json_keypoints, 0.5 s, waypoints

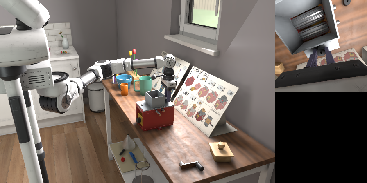R 846 104 148, 0 0 -100, 15 99 0, 25. Base. Camera 221 -988 716, 34 86 -39, 93 -38 -1
{"arm": {"points": [846.6, 103.4, 268.0, 842.9, 81.5, 147.9, 849.7, 126.0, 148.0]}, "base": [0.0, 0.0, 0.000]}

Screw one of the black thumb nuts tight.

{"arm": {"points": [847.6, 102.6, 265.7, 845.5, 75.0, 145.7, 848.3, 129.9, 145.6]}, "base": [0.0, 0.1, 0.000]}
